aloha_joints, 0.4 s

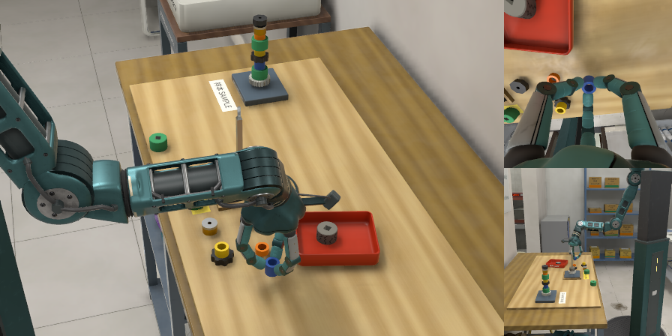R joints -51 15 79 35 -73 118, 301 364 61, 0 0 -100, 32 -95 0, 18, tips 0 -16 152, 16 9 152, -15 9 152. Torso joints 817. Base. Camera 878 -333 962, -52 59 -62, 75 67 0
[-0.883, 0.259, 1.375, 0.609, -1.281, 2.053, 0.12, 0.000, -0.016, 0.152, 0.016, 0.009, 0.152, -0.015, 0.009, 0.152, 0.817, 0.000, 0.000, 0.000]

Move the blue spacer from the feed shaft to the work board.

[-0.883, 0.265, 1.290, 0.624, -1.217, 2.005, 0.02, 0.000, -0.011, 0.150, 0.009, 0.004, 0.149, -0.009, 0.006, 0.150, 0.817, 0.000, 0.000, 0.000]
